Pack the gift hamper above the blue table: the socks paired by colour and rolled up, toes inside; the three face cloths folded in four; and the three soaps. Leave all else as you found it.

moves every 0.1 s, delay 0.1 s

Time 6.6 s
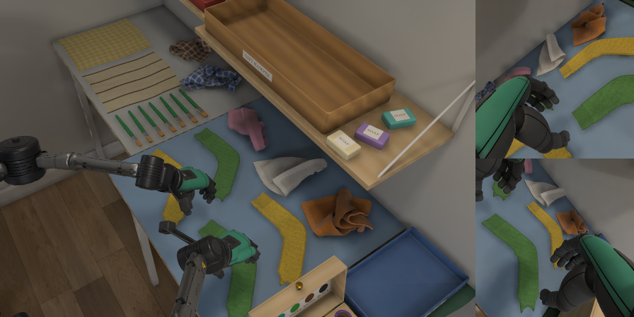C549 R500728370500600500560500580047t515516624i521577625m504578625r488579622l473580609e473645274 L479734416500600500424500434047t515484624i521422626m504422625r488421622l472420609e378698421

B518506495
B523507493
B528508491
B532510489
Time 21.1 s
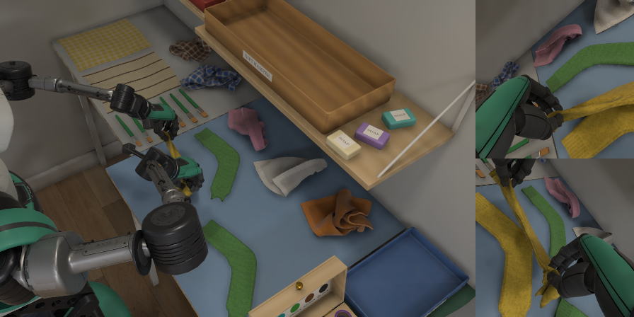C549 R466747441501600499559501581000t515545622i520558625m504556624r488552622l473554609e478663346 L449747489500600500420500440000t517456622i521441625m504443624r488447622l473445609e348702498

hold
hold
hold
hold
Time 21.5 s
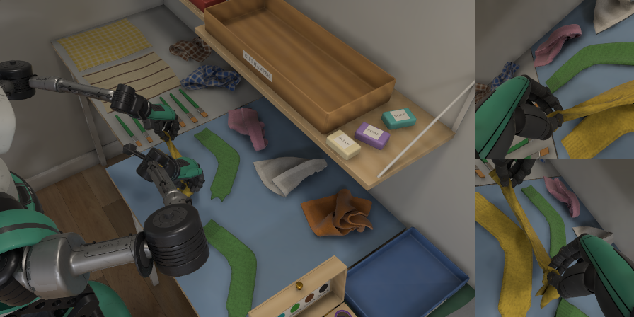C549 R467747440500600499559501581000t515545622i520558625m504556624r488552622l473554609e477663347 L450747489499600500420500440000t517456622i521441625m504443624r488447622l473445609e347702498

hold
hold
R501503499 L501502499e500510498
R501510499e502508502 L501509499e501531493
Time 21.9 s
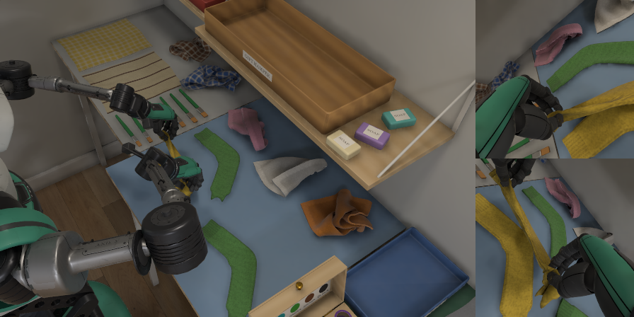C549 R466747441500600499559501581000t515545622i520558625m504556624r488552622l473554609e477663347 L449747489500600500420500440000t517456622i521441625m504443624r488447622l473445609e347702498

R500518500e504514503 L500518499e501550489
R500519501e505516503 L500520500e502556487
R500513501e504512502 L501514501e503550485
L501503500e504536484
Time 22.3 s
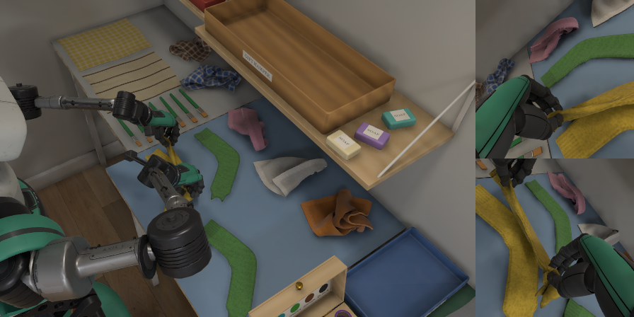C549 R467755441500600499559501581000t515545622i520558625m504556624r488552622l473554609e478669348 L450755489499600499420499440000t517456622i521441625m504443624r488447622l473445609e348719494

R500497499 L499497499e502518489
hold
hold
hold
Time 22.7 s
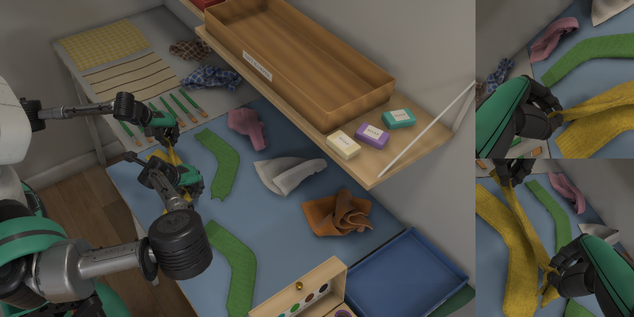C549 R466754441500600499559500581000t515545622i520558625m504556624r488552622l473554609e478670348 L449754489499600500420499440000t517456622i521441625m504443624r488447622l473445609e349729490

hold
hold
L500500500
R499500500
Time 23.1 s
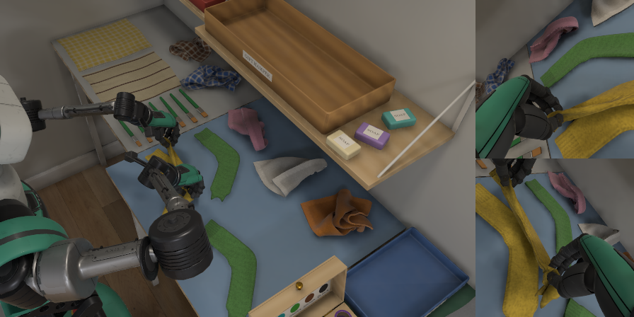C549 R467754441500600499559501581000t515545622i520558625m504556624r488552622l473554609e478670348 L449755489499600500420499440000t517456622i521441625m504443624r488447622l473445609e349729490

R499504500e501503502 L500504500e501510496
R500513500e503510503 L500512500e503526491
R500521500499500501500e505518503 L500521499e505540488
R501522500e506519503 L501522500e507544488
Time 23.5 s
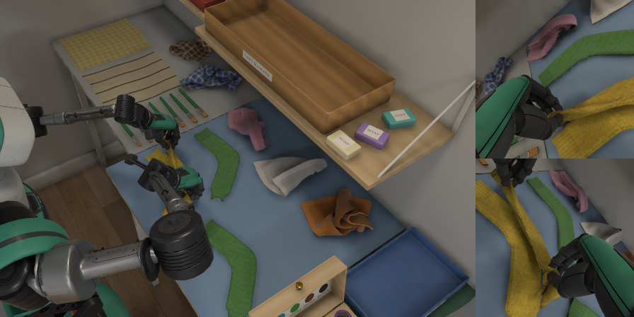C549 R466760441500600499559501581000t515545622i520558625m504556624r488552622l473554609e479674349 L449760489499600499420499440000t517456622i521441625m504443624r488447622l473445609e350738487

R501516500500500500500e505515502 L501516501e508539488
R500506499501500499500 L500505500e507527488
R499498499 L499498499501500499500e504513491
Le501503495
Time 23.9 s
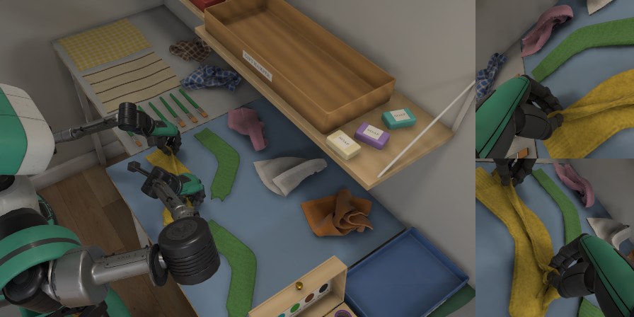C549 R467764441500600499559501581000t515545622i520558625m504556624r488552622l473554609e481678349 L450764489500600500420500440000t517456622i521441625m504443624r488447622l473445609e352750482

L499500500
hold
hold
R498501500 L499501499
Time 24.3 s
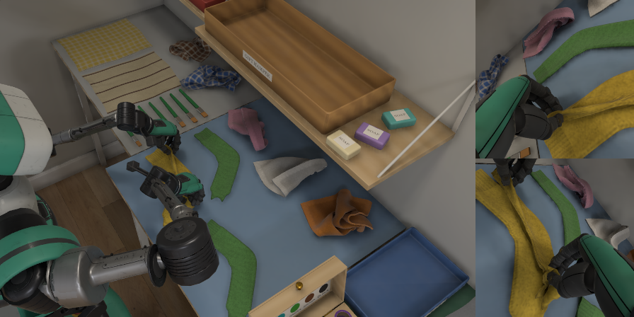C549 R466764441500600499559501581000t515545622i520558625m504556624r488552622l473554609e481678349 L449764489500600500420500440000t517456622i521441625m504443624r488447622l473445609e352750482

R495501499 L496501498
R492501497 L492501497
R489501496500499500500 L489501496500499500500
R487502495 L487501494
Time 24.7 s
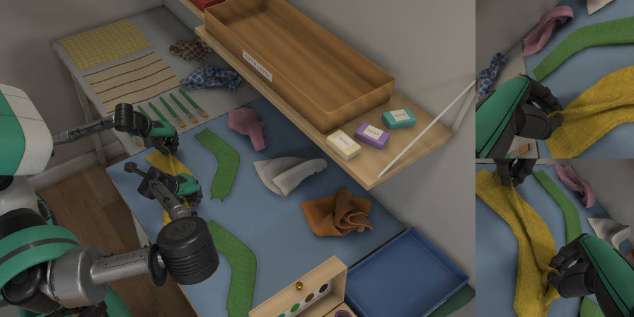C549 R464764440500600499559501581000t515545622i520558625m504556624r488552622l473554609e481678349 L447764488500600500420500440000t517456622i521441625m504443624r488447622l473445609e350751482

R487503495500499500500 L487502494499499500500
R488502496 L489502495
R491501497 L491502496500499501500
R494501498e501504500 L495501498
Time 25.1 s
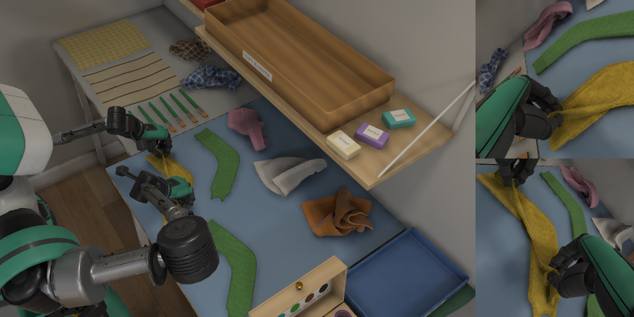C549 R459765438500600499558500582000t515545622i520558625m504556624r488552622l473554609e481678350 L442765486500600500421500439000t517456622i521441625m504443624r488447622l473445609e346751481

L498500499
hold
hold
hold
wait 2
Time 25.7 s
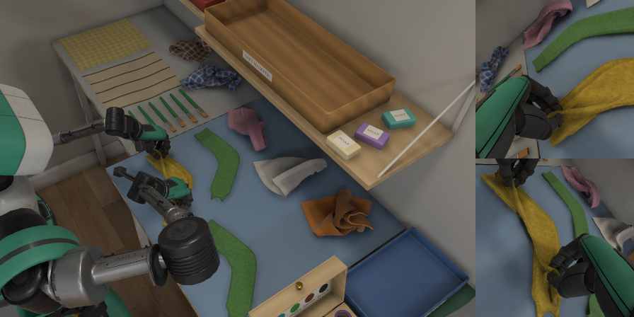C549 R458765438500600499558501581000t515545622i520558625m504556624r488552622l473554609e481679350 L441765485499600500421499439000t517456622i521441625m504443624r488447622l473445609e345751481

R501500500 L501500500
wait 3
R500501500 L500501499
R500502500 L500502499
R500503499 L500503500
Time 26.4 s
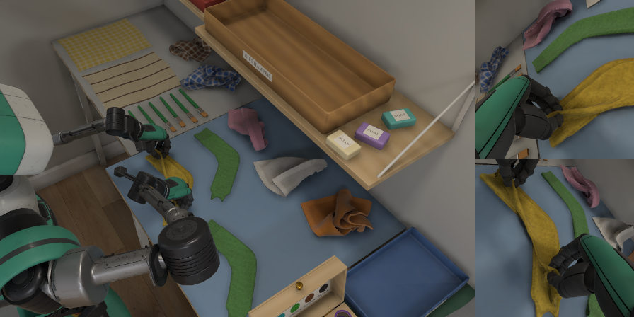C549 R458765438500600499558501581000t515545622i520558625m504556624r488552622l473554609e481679350 L442765485499600500421499439000t517456622i521441625m504443624r488447622l473445609e345752481

R500503499 L500502500
hold
hold
L500500500
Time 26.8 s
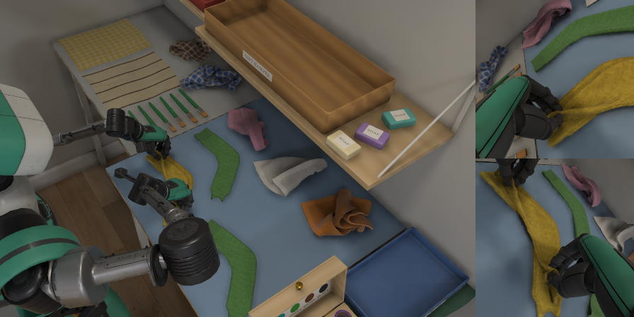C549 R459766438500600499558501581000t515545622i520558625m504556624r488552622l473554609e481680350 L442766485499600500421499439000t517456622i521441625m504443624r488447622l473445609e345752481

hold
Ri500488496 Lt501486494
Rt501507497i500491497m500499499r499502500l499503500 Lt500492496i499508497m500502499r500498500l500498500
Rt500496501i500499499m500503501r499507500l499507501 Lt499503500i500502499m500498500r500494500l500494500
Rt499488502i500504500m500506501r500509500l500508500 Lt499511502i500497500m500495501r500491500l500494500
Rt499486502i500505500m500506501r500508500l500507500 Lt499512502i500496501l500493500
Rt500487502 Li500496501
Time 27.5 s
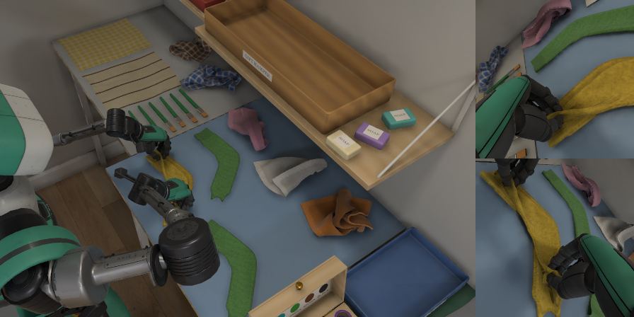C549 R458766438500600499558501581007t515538623i521559625m504560625r487560622l472561609e481680350 L442766485499600500421499439008t516463623i521440625m504440625r488439621l473439609e345752481

Rt500495501m500501500
Rt500499500l500501500 Lt500501500
Rt500499500i500503500m500503500r500503500l500504500 Lt500502500i500498500m500497500r500498500l500497500
Rt500498500 Lt500503500i500497500m500496500r500496500l500496500
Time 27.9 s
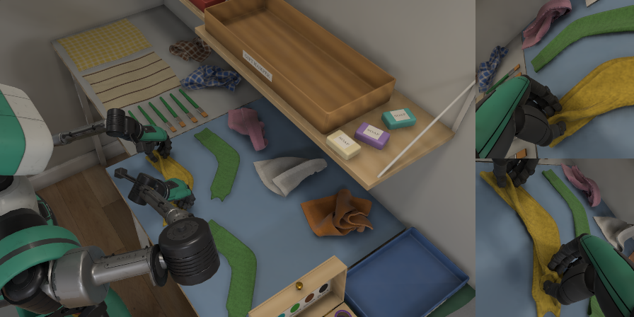C549 R458766438500600499558501581017t515530624i521562625m504562625r487563622l472564609e481680350 L442766485499600500421499439016t515469624i521438626m504438625r488437622l473435609e345752481

Ri500503500r500503500 Li500497500
hold
Rt500497500i500503500m500503500r500502500l500502500 Lt500502500i500497500m500498500r500498500l500498500
Rt500496500i500504500m500504500r500504500l500504500 Lt500504500i500496500m500496500r500497500l500496500
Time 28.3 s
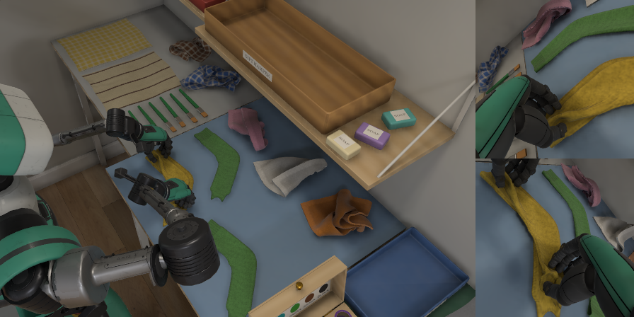C549 R458766438500600499558501581023t515528624i521566625m504566625r487567622l472568609e481680350 L442766485499600500421499439023t515472624i521434626m504434625r488433622l473431609e345752481

Ll500497500
Lr500498500
Rt500498500i500502500m500502500r500502500l500502500 Lt500503500i500498500m500498500r500498500l500498500
Rt500496500i500504500m500504500r500504500l500504500 Lt500504500i500496500m500496500r500496500l500496500
hold
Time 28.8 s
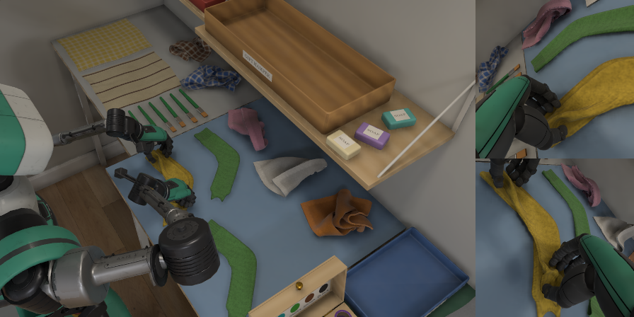C549 R458766438500600499558501581030t515525624i521569625m504569625r487570622l472572609e481680350 L442766485499600500421499439031t515476624i521430626m504430625r488430622l473428609e345752481

hold
Rt500498500i500502500m500502500r500501500l500502500 Lt500503500i500498500m500498500r500498500l500498500
Rt500496500i500503500m500504500r500503500l500503500 Li500498500r500498500l500498500
Ri500503500l500503500 Lr500498500
hold
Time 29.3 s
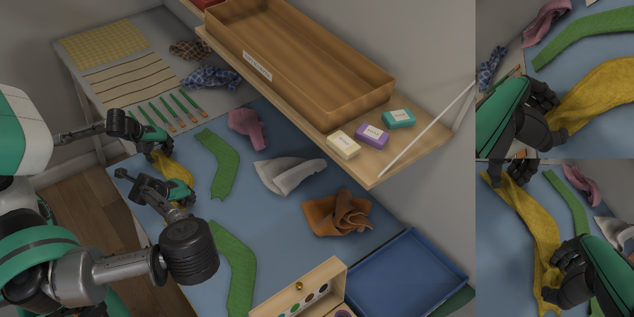C549 R458766438500600499558501581039t514520624i521574625m504574625r487575622l472577609e481680350 L442766485499600500421499439040t515480624i521426626m504426625r488425622l473423609e345752481

hold
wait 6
R500497500 L500497500
R500494500 L499494500
R500490499 L499490500
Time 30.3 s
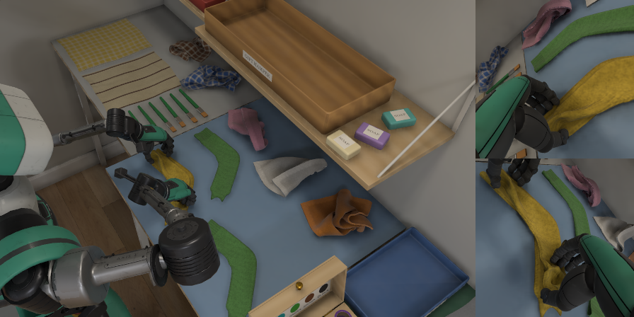C549 R459766438500600499558501581044t514518624i521576625m504576625r487577622l472579609e481679350 L442765485499600500421499439041t515481624i521425626m504425625r488424622l473423609e345751481

R501487499 L499487500
R501484499 L500484500
R501483499 L500482500
R502481498 L500481500
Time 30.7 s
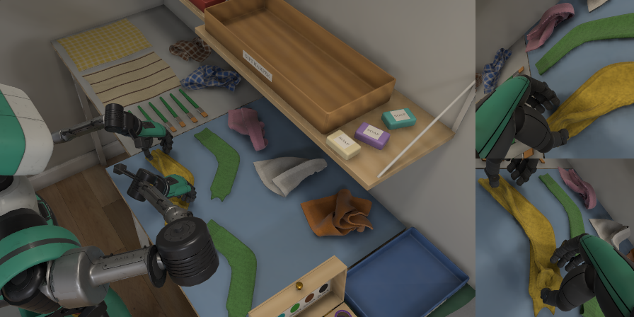C549 R459760437500600499558501581044t514518624i521576625m504576625r487577622l472579609e480675347 L442760485499600500421499439041t515481624i521425626m504425625r488424622l473423609e348750482

R503480495 L500480500
R506478492 L500478500
R509478489 L500478500
R509481489 L500481500
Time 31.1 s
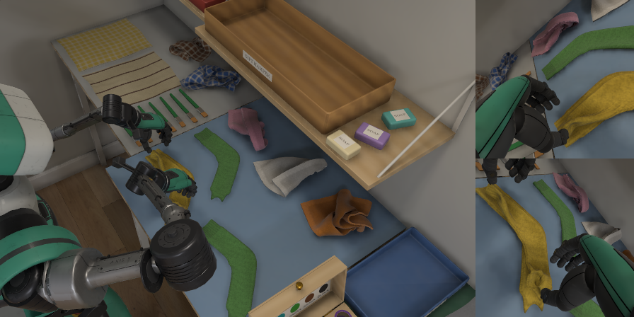C549 R461751435500600500558500581044t514518624i521576625m504576625r487577622l472579609e479671340 L442751485499600500421499439041t515481624i521425626m504425625r488424622l473423609e353748484

R507486491 L500485499
R504492496 L500492500
hold
hold
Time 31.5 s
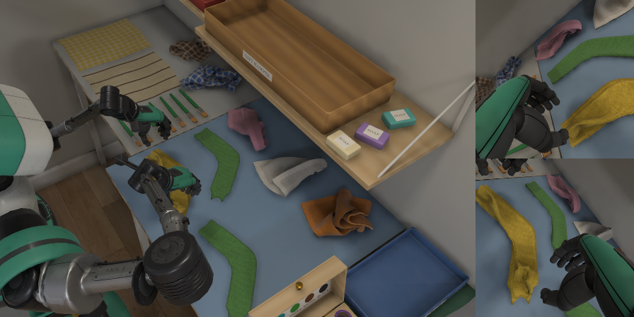C549 R463746432500600500558500582044t514518624i521576625m504576625r487577622l472579609e478670336 L442746485499600500421499439041t515481624i521425626m504425625r488424622l473423609e355747485

R500500500
hold
R501499498
R505499497500501499500
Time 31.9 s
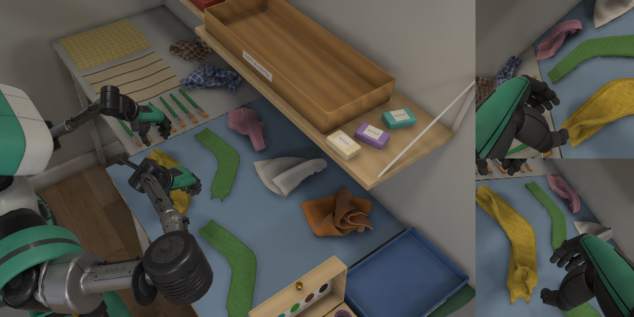C549 R464746432500600499558500582044t514518624i521576625m504576625r487577622l472579609e478670336 L442746485499600500421499439041t515481624i521425626m504425625r488424622l473423609e355747485

R510498494499502497500
R516496491498503496500
R521493487498504496500e495493489
R526491483498505495500e493489484
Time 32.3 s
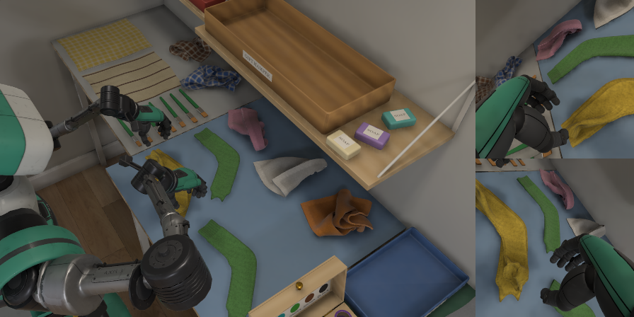C549 R470745428505600497561499579044t514518624i521576625m504576625r487577622l472579609e477668332 L442746485499600500421499439041t515481624i521425626m504425625r488424622l473423609e355747485

R530490479497506494500e491487483 L499499499
R533488476497507493500e490489480
R535486472497508493500e488489478
R536484468497509494500e487491473
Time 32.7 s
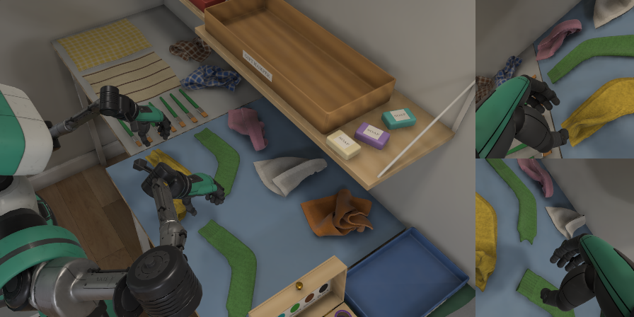C549 R482741420512599493567497574044t514518624i521576625m504576625r487577622l472579609e474665326 L441746485499600500421499439041t515481624i521425626m504425625r488424622l473423609e355747485

R536481464497510494500e485491473 L500499500
R534481462497511494500e484493472
R532481460498511495500e482495471
R530482458499511497500e481499469
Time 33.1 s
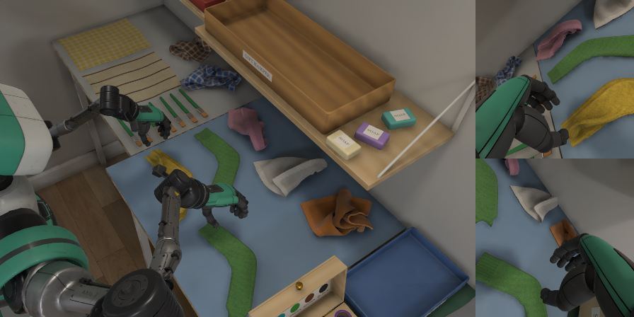C549 R498733404519597488577493563044t514518624i521576625m504576625r487577622l472579609e468661314 L441746485499600500421499439041t515481624i521425626m504425625r488424622l473423609e355747485

R526482458500511498500e481502469
R521485458500511499500e482507471
R516489460500510500500e483511472
R512492465501508502500e484515473
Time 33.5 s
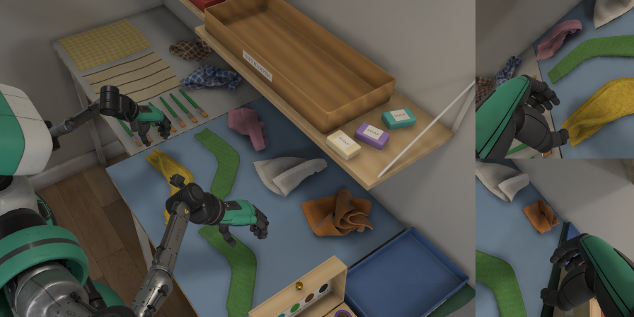C549 R508727386518597485586491551044t514518624i521576625m504576625r487577622l472579609e461663300 L441746485499600500421499439041t515481624i521425626m504425625r488424622l473423609e355747485

R509494470503506503500e485517475
R505497474503505503500e487520477
R501499480504503504500
R497502487504502505500e494523486
